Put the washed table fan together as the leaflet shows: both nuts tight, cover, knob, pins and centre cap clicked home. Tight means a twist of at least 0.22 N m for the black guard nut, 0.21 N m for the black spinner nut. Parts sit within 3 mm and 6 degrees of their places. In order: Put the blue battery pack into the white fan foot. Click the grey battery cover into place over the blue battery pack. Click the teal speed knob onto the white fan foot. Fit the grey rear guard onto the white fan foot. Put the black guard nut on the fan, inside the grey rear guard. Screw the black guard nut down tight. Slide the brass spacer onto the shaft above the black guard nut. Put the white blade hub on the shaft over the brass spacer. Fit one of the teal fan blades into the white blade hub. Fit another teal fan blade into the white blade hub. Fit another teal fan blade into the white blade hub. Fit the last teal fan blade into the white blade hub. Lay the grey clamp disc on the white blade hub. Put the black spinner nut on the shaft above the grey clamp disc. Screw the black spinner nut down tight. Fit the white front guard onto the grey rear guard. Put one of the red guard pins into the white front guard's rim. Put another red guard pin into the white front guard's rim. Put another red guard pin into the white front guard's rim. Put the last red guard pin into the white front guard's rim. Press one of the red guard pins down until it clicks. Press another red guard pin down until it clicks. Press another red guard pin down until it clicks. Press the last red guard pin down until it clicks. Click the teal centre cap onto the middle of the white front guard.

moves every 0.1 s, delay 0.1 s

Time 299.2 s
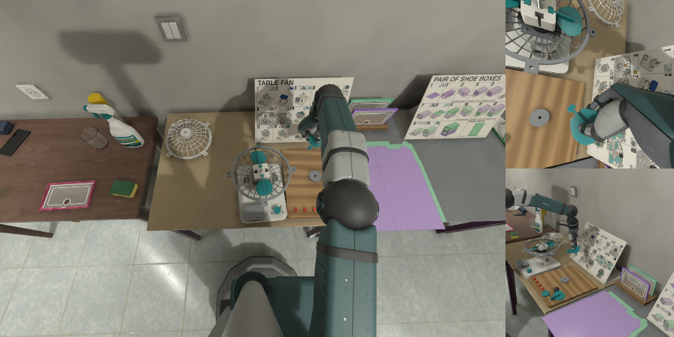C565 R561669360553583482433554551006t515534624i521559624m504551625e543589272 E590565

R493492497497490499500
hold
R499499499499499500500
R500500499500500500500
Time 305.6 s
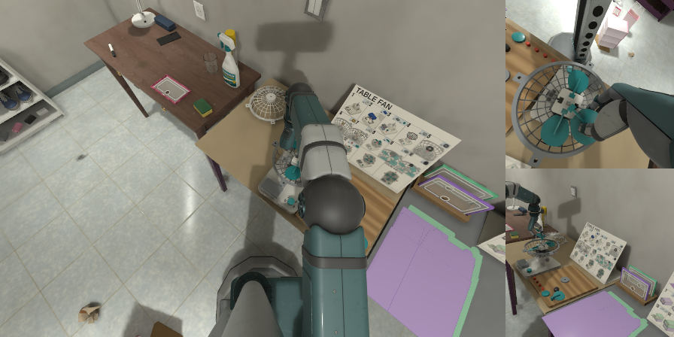C565 R541665352544584532441554440006t515534624i521558624m504551625e532580270 E590565

R489505493495475503500
R492511494495480503500
R495515496496489502500
R498513499499496501500
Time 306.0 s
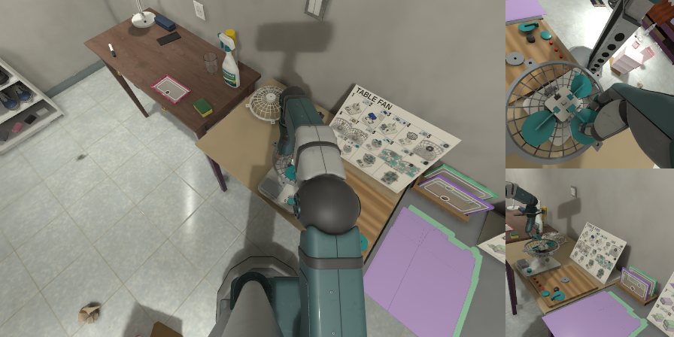C565 R536668350528588538463547420006t515534624i521558624m504551625e530580270 E590565

R500508499
hold
R500500500500500500500
hold
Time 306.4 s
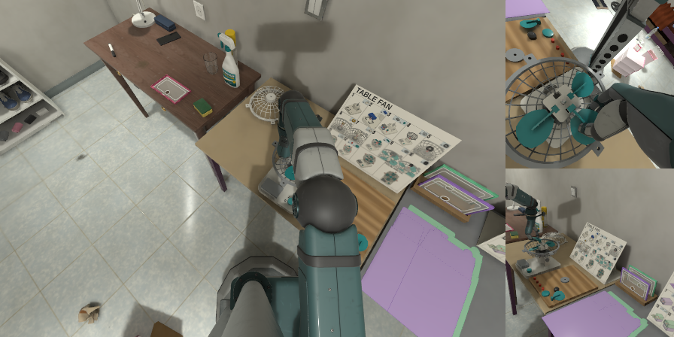C565 R536671350527588539464547419006t515534624i521558624m504551625e530581271 E590565

hold
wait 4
Rt501510497m500494497
hold
R501500499503500500500
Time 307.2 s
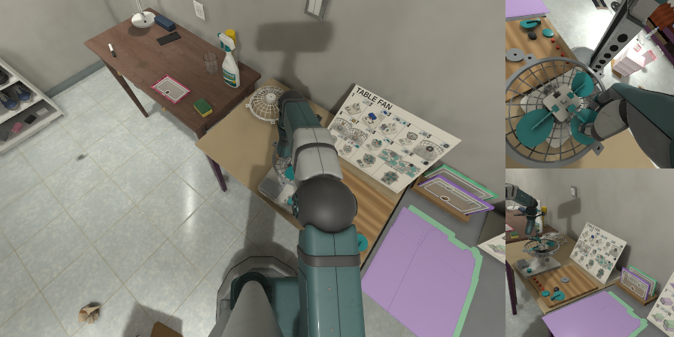C565 R536671350527588539464547419006t515534624i521558624m504551625e530582271 E590565

R501501499505500500500
R501500498508500500500
R500500498509500500500
R500500498510500500500
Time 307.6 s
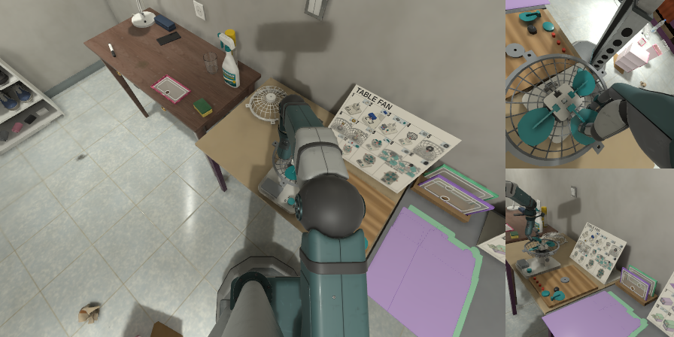C565 R536672350527584546464553423006t515534624i521558624m504551625e530576269 E590565

R501501498509500500500
R501502499507500500500
R500503499504499500500
R500503499502499500500
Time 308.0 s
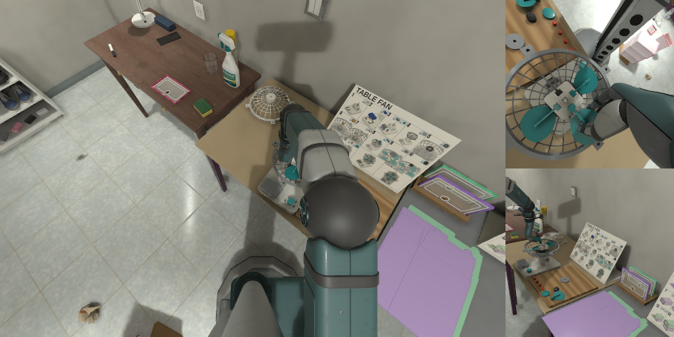C565 R536672350527578556464562430006t515534624i521558624m504551625e530569265 E590565

R500502500
R500501499
R500501498
R500501498
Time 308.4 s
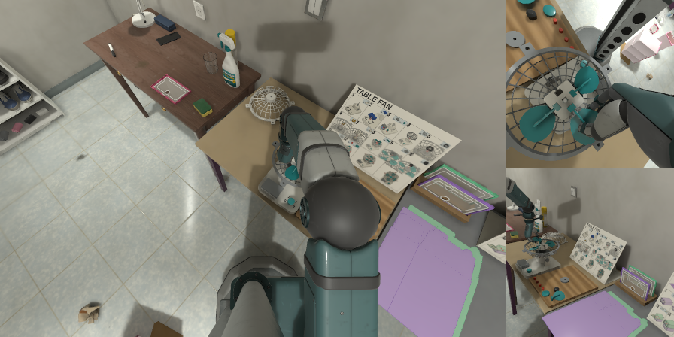C565 R536673349526578557465563431006t515534624i521558624m504551625e530569265 E590565

R501500498
R501500498
hold
R500501500
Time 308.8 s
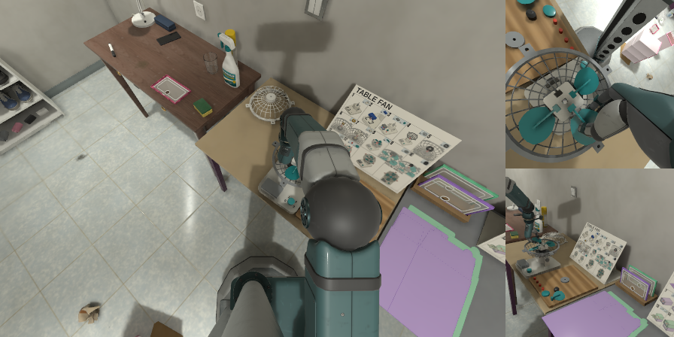C565 R537673349526578557465563431006t515534624i521558624m504551625e530568265 E590565

hold
R500501500
R500501500
R500501501498500500500
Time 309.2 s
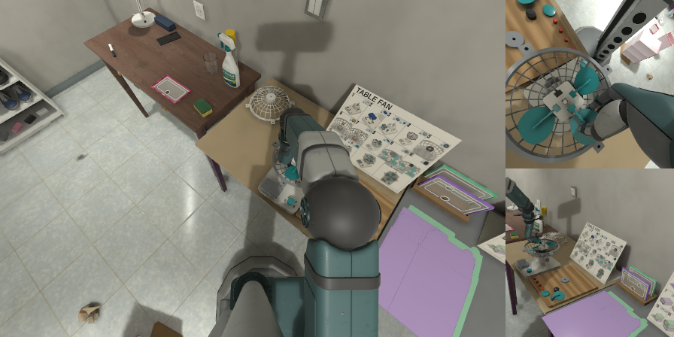C565 R537674349526578557465563430006t515534624i521558624m504551625e530569265 E590565

R500501501495500500500
R500502501493500500500t499509497
R500502501493500500500
R500502501494499500500
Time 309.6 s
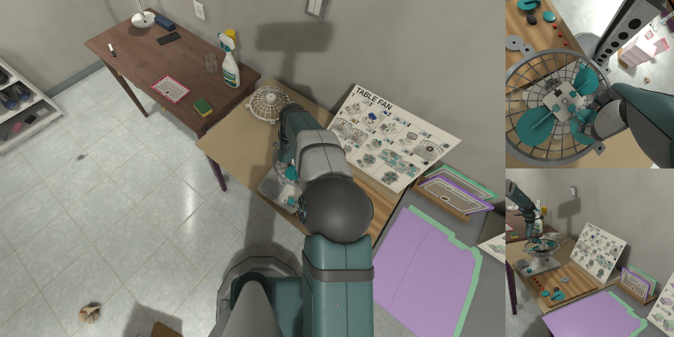C565 R536675349526582551465557426006t515534624i521558624m504551625e530572267 E590565

R500501501495499500500
hold
R500501500499500500500
hold
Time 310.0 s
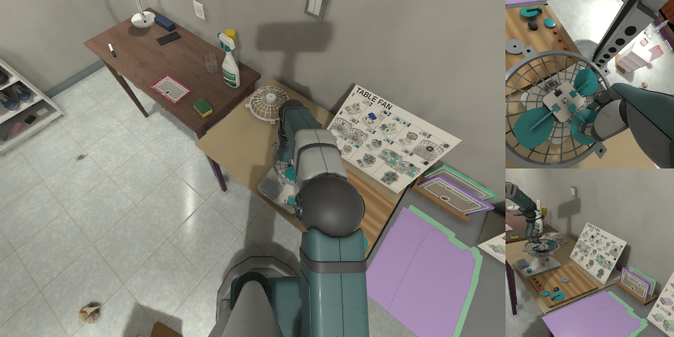C565 R536675349526585546466553422006t515534624i521558624m504551625e530577269 E590565

hold
hold
hold
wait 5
R500502500500501500500
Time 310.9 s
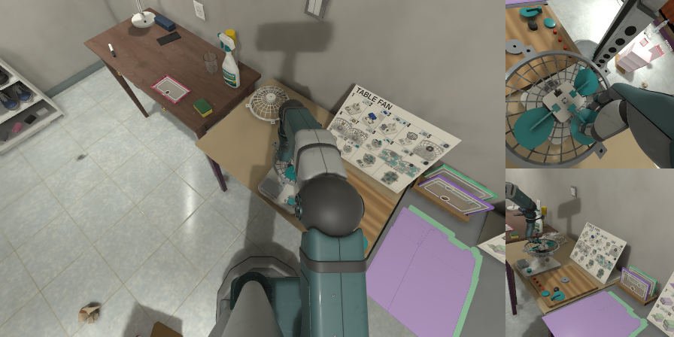C565 R536675349526585546466553422006t515534624i521558624m504551625e530577269 E590565

R500504500
R500506501500502500500
R501507501500503500500
R501507501500503500500
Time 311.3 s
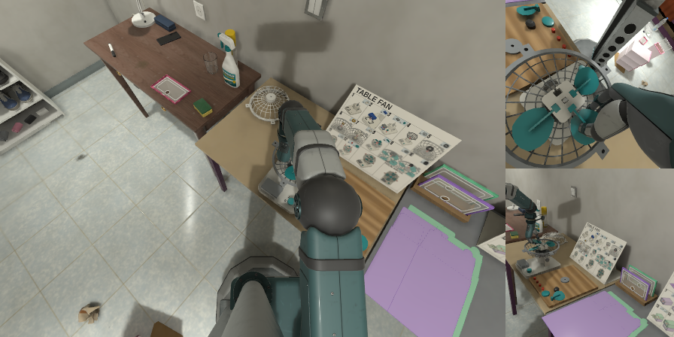C565 R536677350527585545464553423006t515534624i521558624m504551625e530579270 E590565

R502506501500502500500t501509497
hold
hold
hold
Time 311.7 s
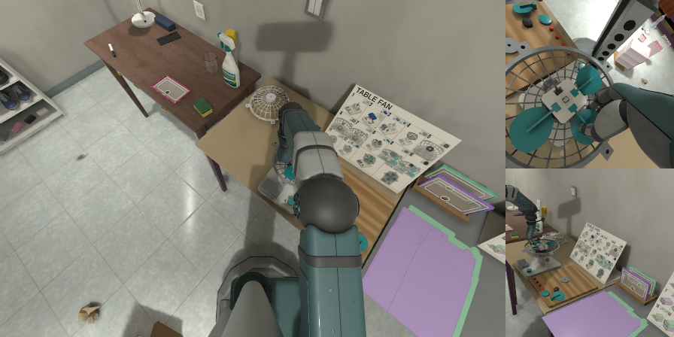C565 R537679350529585544462553424006t514534624i521557624m504551625e530581271 E590565

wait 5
Rt501505499i500499500m500497499
Rt500501500i500499500m500499500
Rt500498500i500502500m500502500
Rt500496500i500504500m500504500
Rt500491500i500511501m500515500
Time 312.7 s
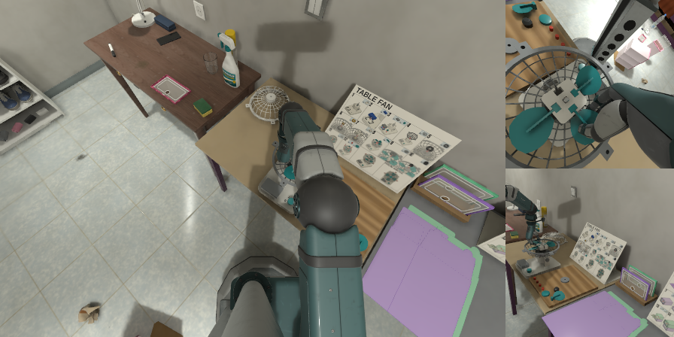C565 R537679350529585544462553424008t514532624i521558624m504551626e530581271 E590565

Rt501489500i500513501m500517500
Rt501493500i500508501
Rm501508499
Rm500504500
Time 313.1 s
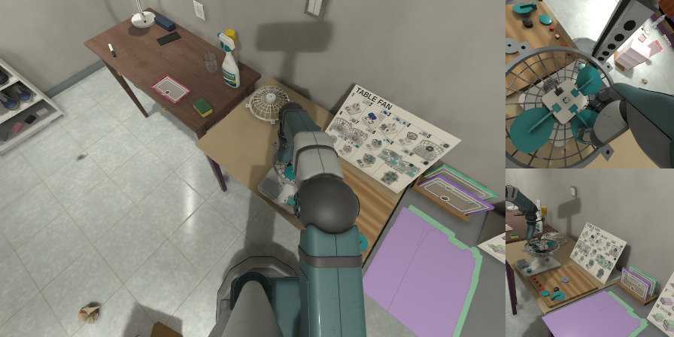C565 R537679350529585544462553424032t515522624i521570625m504568625e530581271 E590565

Rm500502500
R499500498i500501500
R497499493
R495497488500499500500
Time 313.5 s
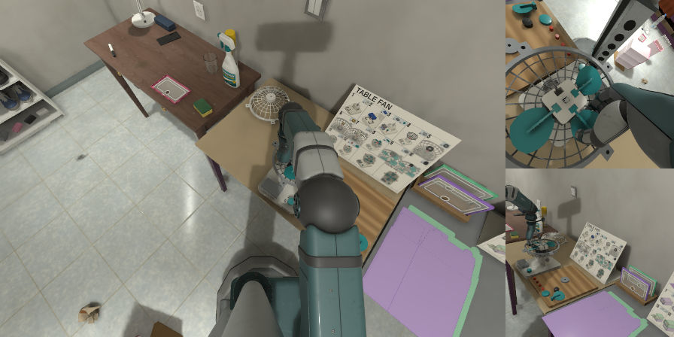C565 R537679350529585544462553424034t515522624i521571625m504571625e530581270 E590565

R494492484
R495485486500499500500
R497477492
R499476497
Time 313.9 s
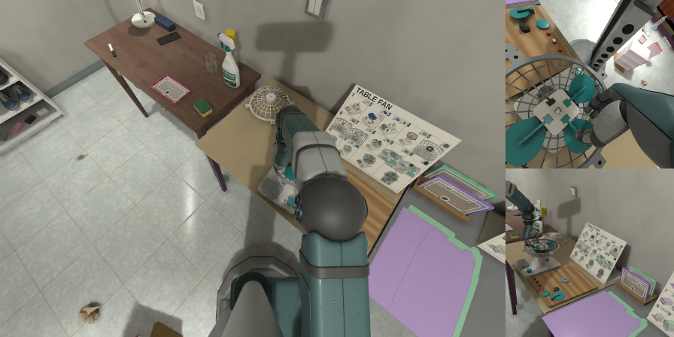C565 R535676344528585545463553424035t515522624i521571625m504571625e529573267 E590565

R499480499
R500487499
R500494500
hold
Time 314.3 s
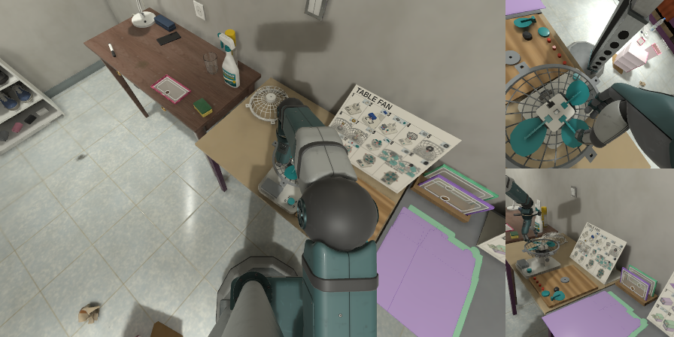C565 R534668343528585545463553423035t515522624i521571625m504571625e529568265 E590565

hold
hold
R500500499
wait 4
R500493500t500505500i500496500m500495500
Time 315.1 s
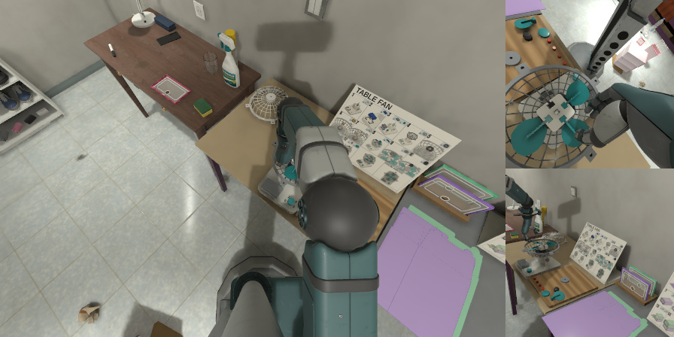C565 R534667343528585545463553423035t515522624i521571625m504571625e529568264 E590565

R501486499500501500500
R505476496501506499500i500496500m500495500
R511473493502513499500t500503500i500496500m500495500
R517482490504522499500t500503500i500496500m500495500
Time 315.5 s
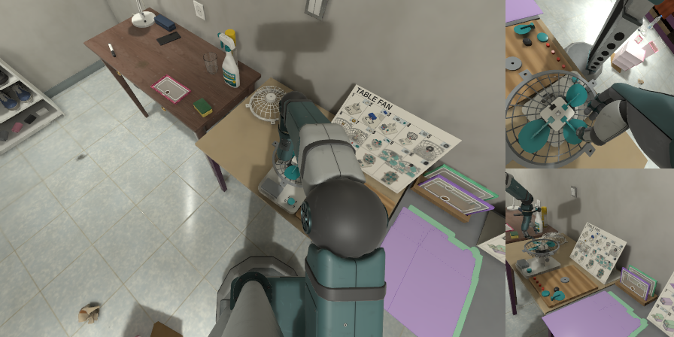C565 R536660342531584544459554426025t515526624i521567625m504566625e529565262 E590565

R522498487505528498500t500503500i500496500m500495500
R525508484505532499500t500503500i500496500m500495500
R526511483506534499500t500504500i500495500m500495500
R525510482506535500500i500495500m500495500
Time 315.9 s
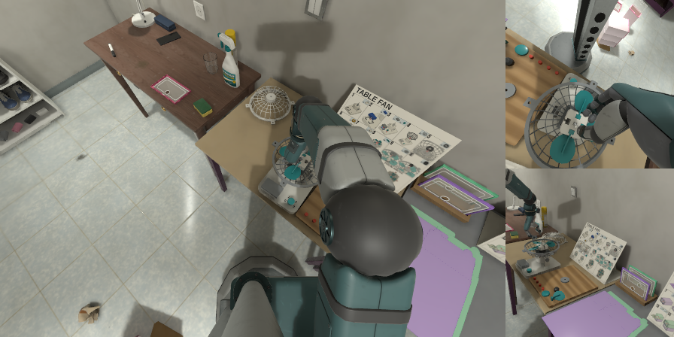C565 R546659336549581533434559454017t515530624i521562625m504560625e533558258 E590565

R525510481506535500500t500504500i500495500m500495500
R524510482506535501500t500504500i500495500m500495500
R524511481506535501500t500504500i500495500m500495500
R523510481506535502500t500504500i500495500m500496500
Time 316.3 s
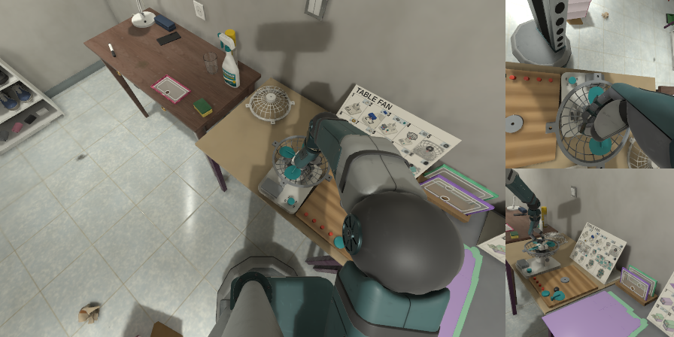C565 R557664328561579511421561498006t515534624i521556625m504554625e538554255 E590565

R522510481507535502500t500504500i500495500
R522510481507534503500t500504500
R522509480507534503500t500504500
R521509479507534504500t500504500
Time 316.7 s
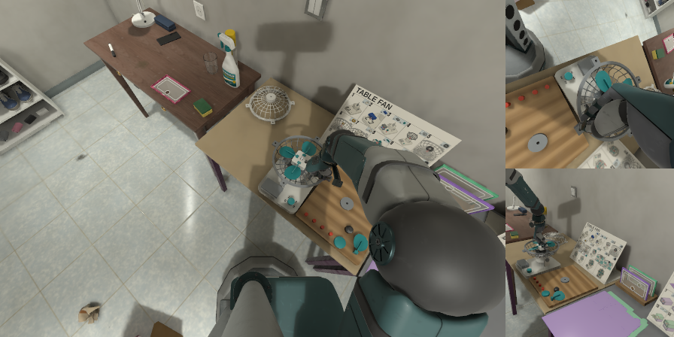C565 R567668319557581488430556543000t516539624i521551626m504551625e543551251 E590565

R521509479507535504500t500502500i500498500
R520510479507535505500t500508497i500493497m500497498
R520510478507534505500t502518493i499486494m501494497
R520509478508534505500t502520492i499486494m501494497
